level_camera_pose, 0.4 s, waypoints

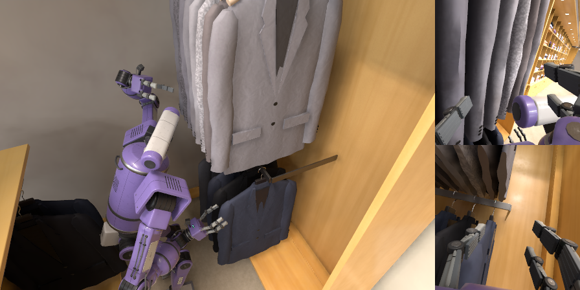R -46 1163 775, 84 -42 34, 38 0 -93, 84. L -270 611 1080, 89 7 -46, -39 -42 -82, 128. Camera 2100, -3 66 75, 100 4 0
R489791444584458534538500407084 L432653520589507454461458418128

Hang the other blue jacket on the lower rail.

done
